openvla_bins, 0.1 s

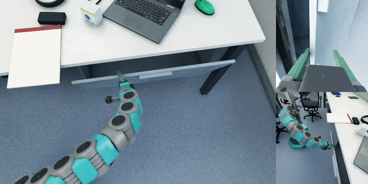R -90 -60 1015, -28 -46 84, 9 86 50, 62. Camera 1514, 0 -38 -92

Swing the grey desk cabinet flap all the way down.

130 141 128 123 129 128 152
